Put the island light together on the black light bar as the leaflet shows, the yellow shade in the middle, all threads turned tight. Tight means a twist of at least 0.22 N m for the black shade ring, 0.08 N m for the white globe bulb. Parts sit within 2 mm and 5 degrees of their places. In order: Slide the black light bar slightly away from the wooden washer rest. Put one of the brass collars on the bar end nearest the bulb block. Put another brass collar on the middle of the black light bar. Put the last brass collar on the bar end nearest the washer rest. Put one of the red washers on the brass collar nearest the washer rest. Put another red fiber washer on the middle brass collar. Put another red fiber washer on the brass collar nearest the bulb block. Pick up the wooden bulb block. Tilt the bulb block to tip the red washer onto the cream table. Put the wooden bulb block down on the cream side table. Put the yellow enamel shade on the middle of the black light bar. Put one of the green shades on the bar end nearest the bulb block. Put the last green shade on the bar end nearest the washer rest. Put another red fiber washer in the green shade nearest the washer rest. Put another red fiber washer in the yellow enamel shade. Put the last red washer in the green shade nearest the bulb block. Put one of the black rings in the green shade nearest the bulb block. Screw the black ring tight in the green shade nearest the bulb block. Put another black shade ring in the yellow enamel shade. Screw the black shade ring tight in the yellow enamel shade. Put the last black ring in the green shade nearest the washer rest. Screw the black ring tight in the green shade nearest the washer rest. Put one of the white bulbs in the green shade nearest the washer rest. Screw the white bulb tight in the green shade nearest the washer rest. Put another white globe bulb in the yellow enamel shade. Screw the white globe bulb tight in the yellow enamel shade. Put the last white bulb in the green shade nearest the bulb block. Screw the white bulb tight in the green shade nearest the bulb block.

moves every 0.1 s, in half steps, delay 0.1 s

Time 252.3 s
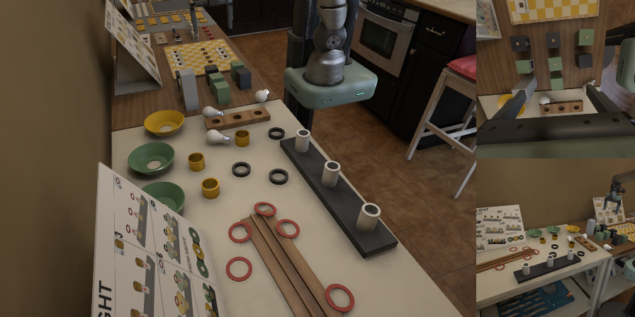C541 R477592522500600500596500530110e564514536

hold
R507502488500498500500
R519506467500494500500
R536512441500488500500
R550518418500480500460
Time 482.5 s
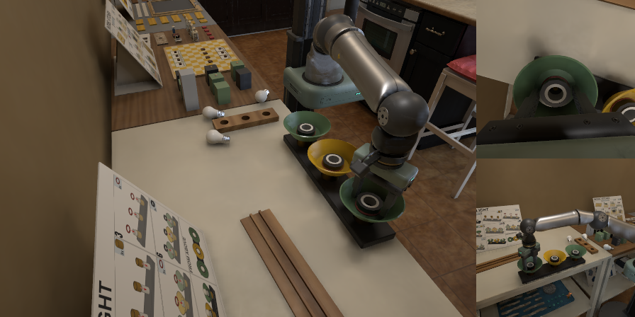C541 R568636361500600500434499575060e562575451

hold
R500500500500500500488
hold
R500500500500500500494
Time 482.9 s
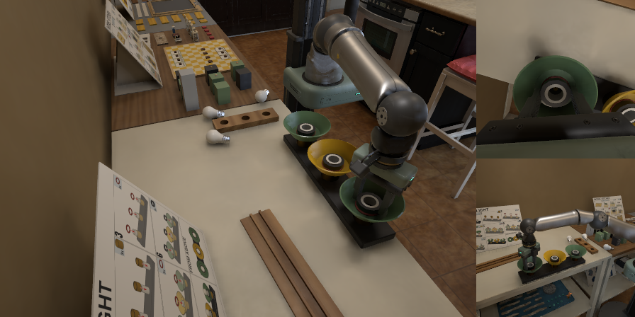C541 R568636361500600500434500575052e561575451

hold
R500500500500508500500
R500500500500548500500
R500500500501592502500
R500500500501610502500
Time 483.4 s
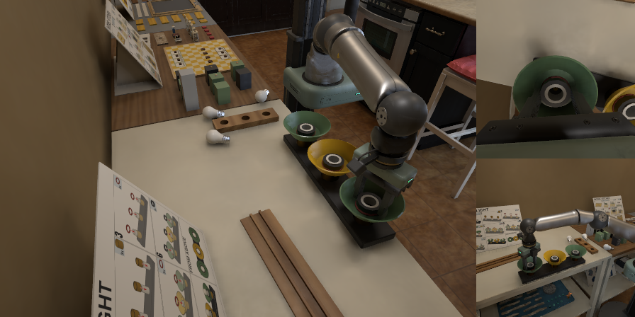C541 R568636361500600500456500590052e562574451

R499500498501612502500
R499500498501612502500
R499500498501612502500
R499500498501612502500
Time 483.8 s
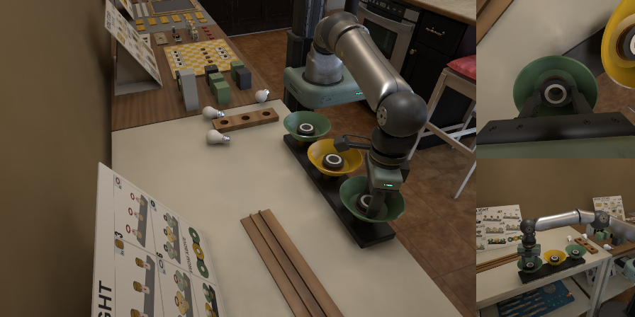C541 R568636361500600500540500592052e565573451

R499500498501612502500e506504498
R499500498501612502500
R499500498501612502500
R499500498501612502500
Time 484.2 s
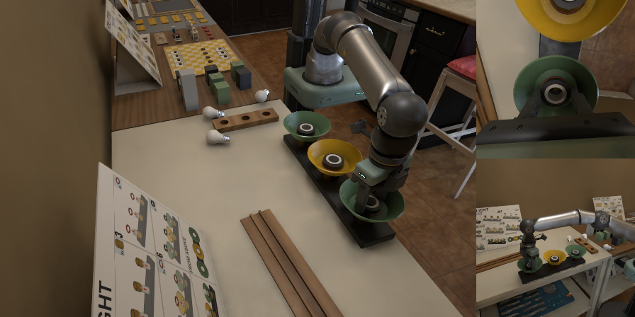C541 R568636360500600501596500528052e566573450

R500500500501612502500
R500500500501612502500
R499500498501612502500
R500500500501612502500
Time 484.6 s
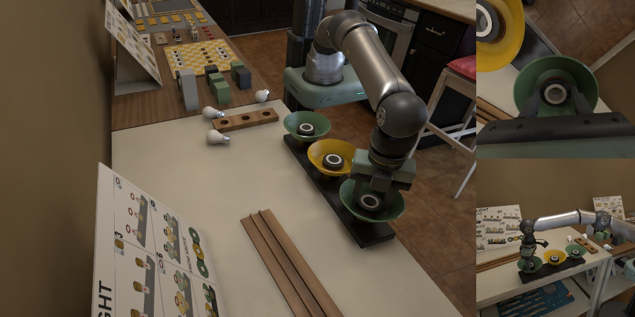C541 R568636361500600501584500445052e569572450

R500500500501612502500
R500500500501612502500
R500500500501612502500
R500500500502612501500
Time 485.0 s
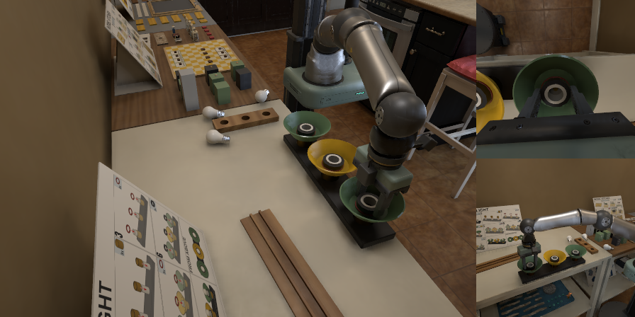C541 R568636361501600500512500401052e571571451

R500500500502612501500
R500500500502612501500
R500500500502612501500e506504498
R500500500502612499500
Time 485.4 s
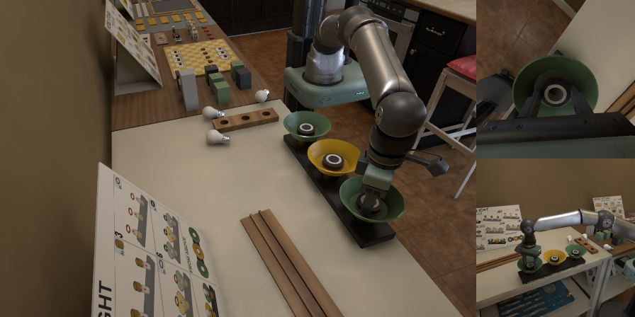C541 R568637361500600500432500427052e574570451

R500500500500606500500
R500500500500564500500
R500500500500520500500
hold
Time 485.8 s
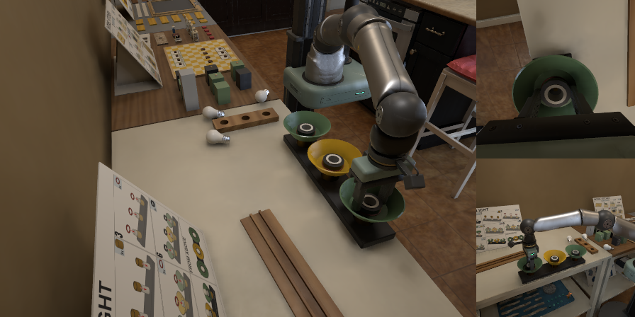C541 R568637361500600500402500479052e575570451

hold
R500500500500500500510
R500500500500500500508
hold
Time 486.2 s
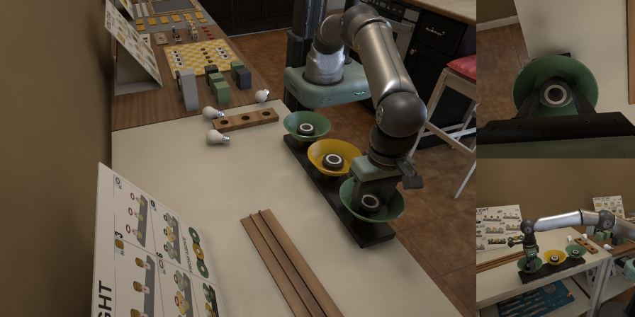C541 R568637361500600500402500479060e575570451

hold
R500500500500476500500
R500500500500430500500
R499500498502398499500
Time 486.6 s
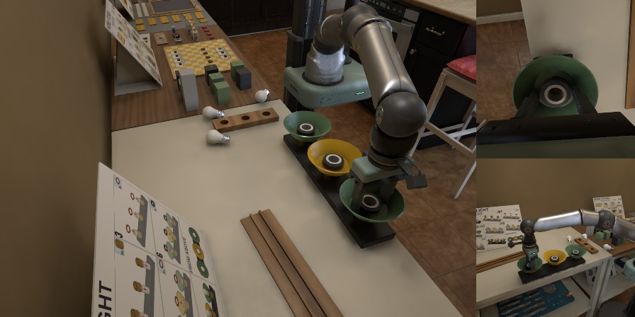C541 R568637361500600500411500455060e574570451

R498500499502390499500
R498502499500390500500
R500500500499390498500
R502500499499390498500
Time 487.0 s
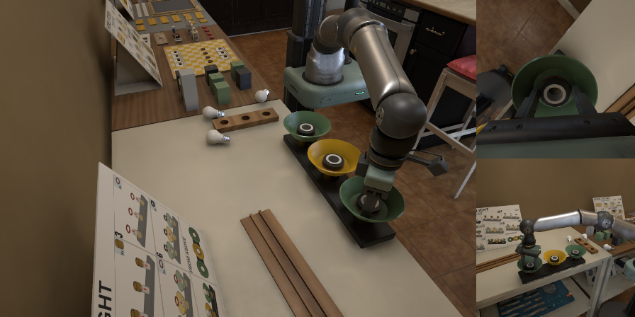C541 R568637360500600501475501403060e572572450

R500500500500390500500
R500498500500390500500
R500500500500390500500e485506498
R500500500500390500500
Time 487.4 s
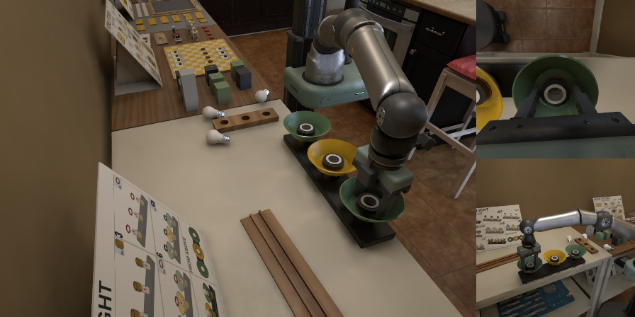C541 R568637360500600501557501418060e570572450

R500500500502390499500
R502500499502390499500
R500502500499390498500
R500500500499390498500
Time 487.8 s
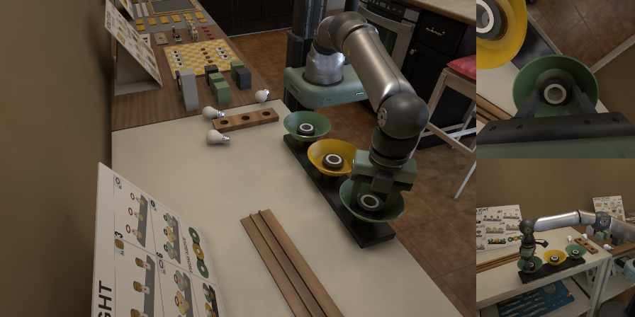C541 R568637360500600501599500489060e568573450

R500500500500390500500
R502502499500390500500
R500500500500390500500
R500500500500390500500
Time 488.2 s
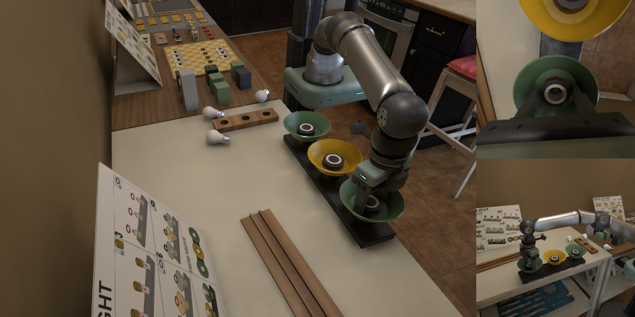C541 R568637360500600501573500568060e566574450

R501500502500390500500e484502501
R501500502500390500500
R500500500500390500500
R500500500500414500500
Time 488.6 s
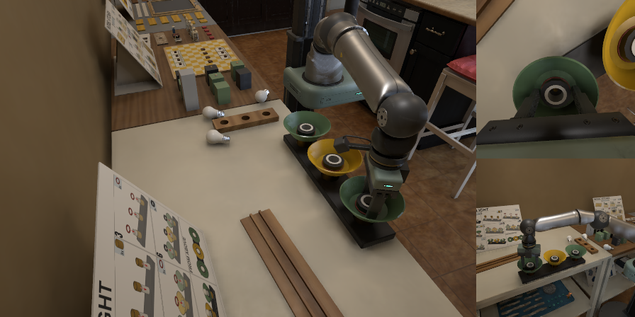C541 R568637361499600500497500600060e563574451

R500500500500460500500
hold
hold
hold
R500500500500500500488
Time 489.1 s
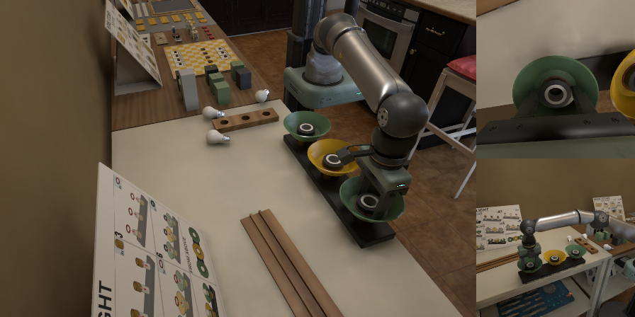C541 R568637361499600500479500598060e563574451

hold
hold
hold
R500500500500526500493
R500500500500572500504
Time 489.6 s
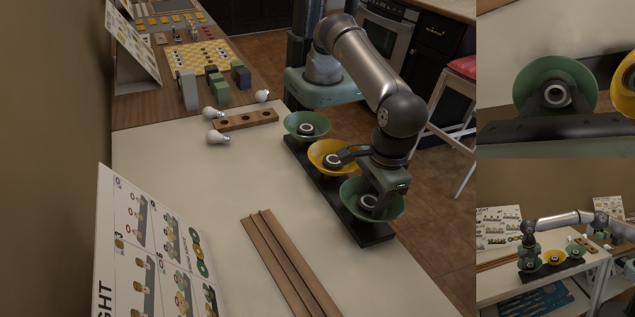C541 R568637361499600500482500598052e563574451

R500500500500602500500
R499500498500610500500
R499500498500612500500
R499500498500612500500
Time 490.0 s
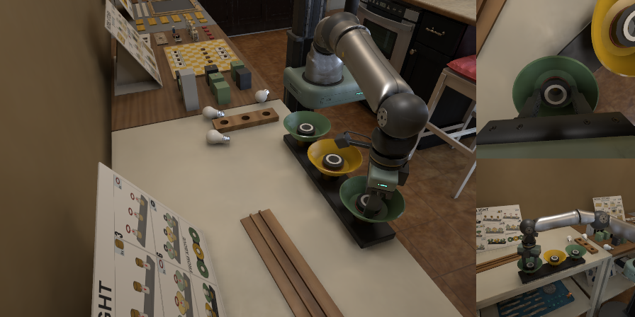C541 R568637361500600501555500583052e565574450

R499500498501612502500
R499500498501612502500e504502501
R499500498501612502500
R498500499499612502500
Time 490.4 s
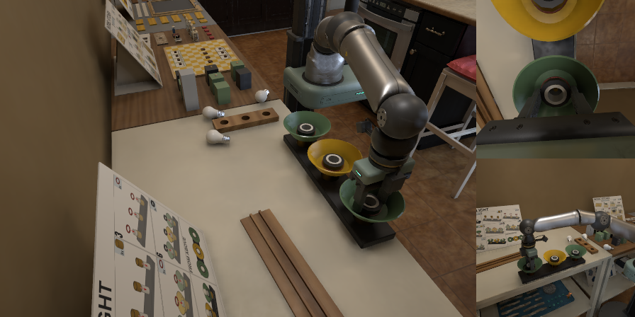C541 R568637360500600501599500512052e567574450

R500500500499612502500
R500500500501612502500
R500500500501612502500
R500500500501612502500
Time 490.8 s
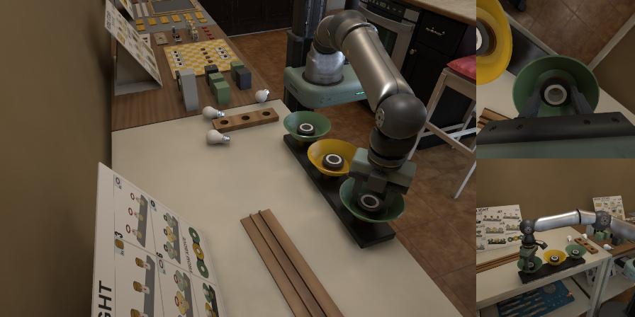C541 R568637361501600501573500432052e569572450

R500500500501612504500
R500500500501612504500
R500500500502612501500
R500500500502612501500
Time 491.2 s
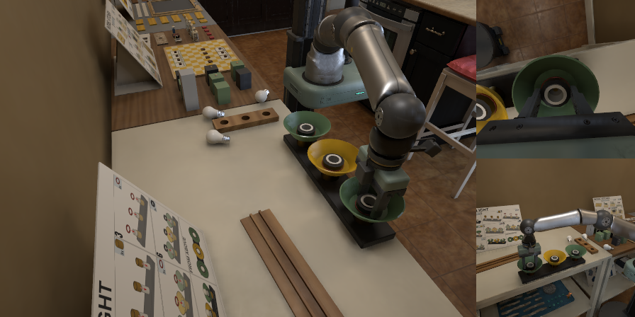C541 R568637361501600500495500400052e572571451

R500500500502592501500
R500500500502558501500
R500500500502536499500
R500500500502530499500
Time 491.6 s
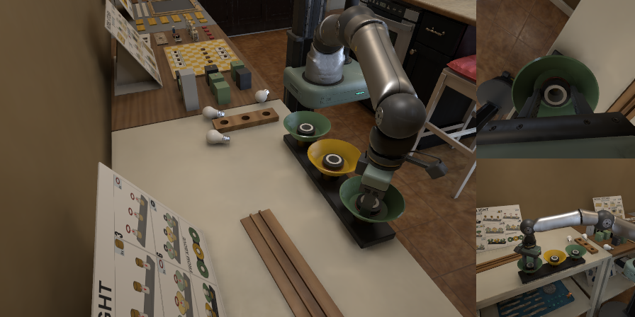C541 R568637361500600500440500420052e574570450

R500500500500530500500
R500500500500530500500e495504497
R500500500500530500500
R500500500500532500500
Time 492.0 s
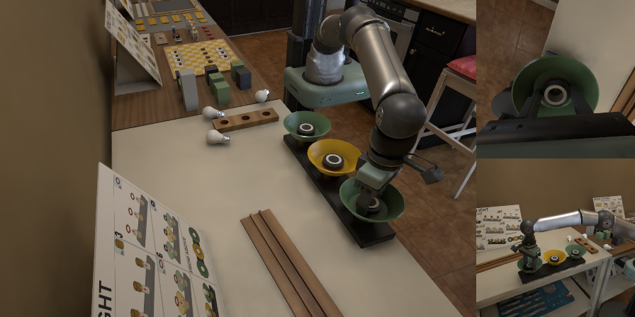C541 R568637361500600500424500435052e573571451

R500500500500496500500
hold
hold
hold
